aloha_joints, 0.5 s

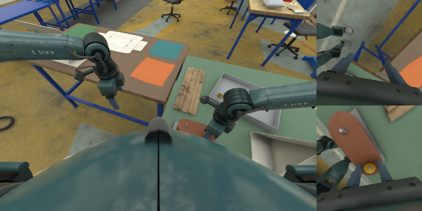R joints 96 56 -127 133 -110 65 -149, 299 -215 945, 0 1 -100, 76 -65 -1, 42. L joints 100 44 -109 113 -88 76 -20, 414 166 1034, 0 0 -100, 100 4 0, 86. Torso joints 503. Base. Head 0 55. Camera 101 0 1420, 57 0 -82, 0 -100 0
[1.747, 0.760, -1.903, 1.971, -1.536, 1.326, -0.346, 0.78, 1.678, 0.983, -2.210, 2.324, -1.921, 1.130, -2.606, 0.38, 0.503, 0.000, 0.000, 0.000, 0.001, 0.960]

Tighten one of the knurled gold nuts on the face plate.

[1.747, 0.760, -1.903, 1.971, -1.536, 1.326, -0.346, 0.78, 1.678, 0.983, -2.208, 2.323, -1.919, 1.131, -2.601, 0.02, 0.503, 0.000, 0.000, 0.000, 0.001, 0.959]
